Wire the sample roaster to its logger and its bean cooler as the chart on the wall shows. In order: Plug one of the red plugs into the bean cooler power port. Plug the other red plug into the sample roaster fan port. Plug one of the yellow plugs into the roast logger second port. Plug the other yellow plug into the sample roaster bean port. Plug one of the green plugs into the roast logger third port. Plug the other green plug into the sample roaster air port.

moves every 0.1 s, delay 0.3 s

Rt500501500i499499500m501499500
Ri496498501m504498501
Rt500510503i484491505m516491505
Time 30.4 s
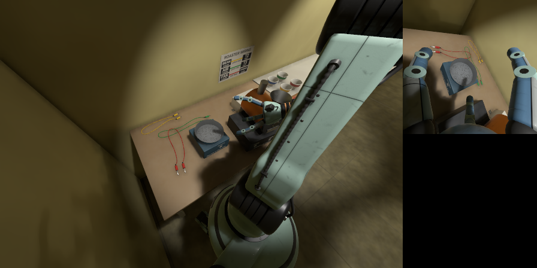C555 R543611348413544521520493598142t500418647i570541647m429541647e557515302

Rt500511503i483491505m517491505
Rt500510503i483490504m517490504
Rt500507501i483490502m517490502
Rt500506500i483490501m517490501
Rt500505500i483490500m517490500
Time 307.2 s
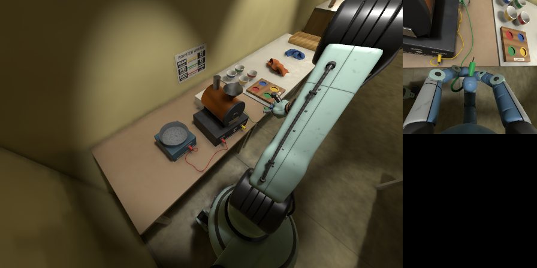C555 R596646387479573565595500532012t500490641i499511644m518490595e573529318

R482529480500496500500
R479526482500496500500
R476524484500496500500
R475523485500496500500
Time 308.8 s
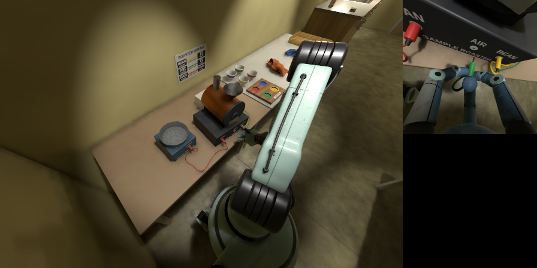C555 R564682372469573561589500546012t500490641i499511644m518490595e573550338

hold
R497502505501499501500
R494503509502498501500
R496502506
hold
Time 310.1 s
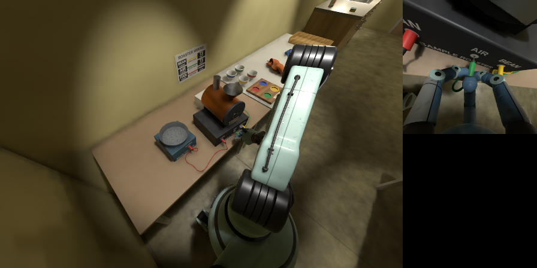C555 R561683376466570562588500547012t500490641i499511644m518490595e572553340

hold
hold
R499500501503500497500
R498500501505500494500
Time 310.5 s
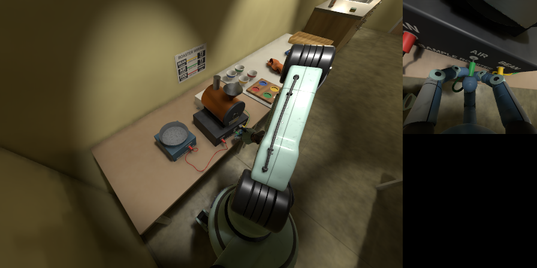C555 R561683376466570562588500547012t500490641i499511644m518490595e572553340

R498501501506500493500
R498501502505500494500
R498500503499500501500
R499499504493500509500
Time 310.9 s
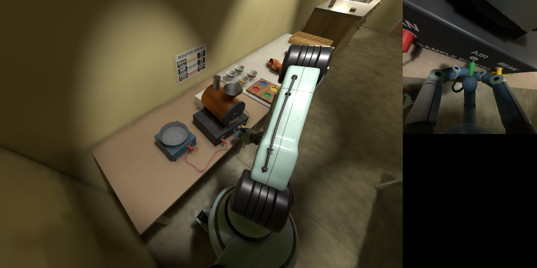C555 R561683377471569567588491547012t500490641i499511643m518490595e570554342

R500499504491500512500
R499500504491500513500
R499500504490500513500
R500500504490500513500
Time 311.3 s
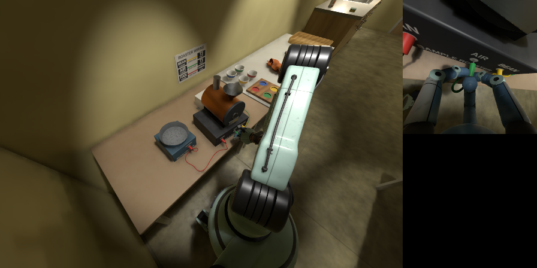C555 R560683377463570561588505548012t500490641i498511643m518490595e571553341

R500500504490500513500
R500500504490500512500
R500500504494500508500
R499500503498500503500
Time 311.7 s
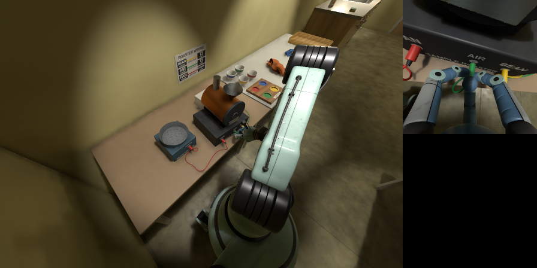C555 R559683378451570552585526546012t500490640i498512643m518490595e574553340

Rt500505497i501490497
Rt500508495i499489496
R499501502501500499500t500510495i498488496
R499501503504500495500t500512494i496487494
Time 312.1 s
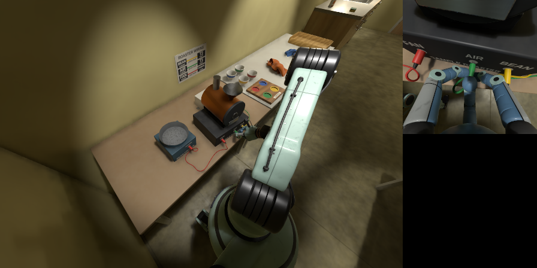C555 R559682378446570548583534544012t500491640i498512643m518490595e576554340

R498500503507500491500t500513493i495486494
R498500503509500488500t500514492i495486494
R498500503509500487500
R498500504509501488500
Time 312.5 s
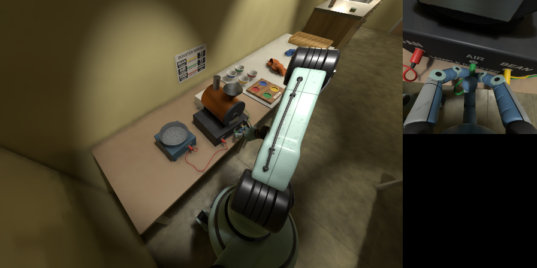C555 R559683378451570552585526546012t500493639i497514642m518490595e574554340

R499500504509501488500
R499500504510500488500
R498500505508500489500
R499500506501501498500
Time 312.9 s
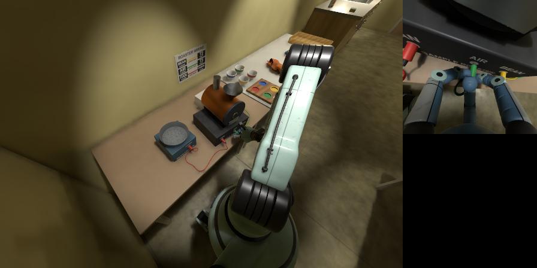C555 R559683378464570561588504548012t500494639i496515642m518490595e570553341

R500499507495501508500
R501499507491500513500
R501499507490500514500
R501500508490500513500t500501499i500489498
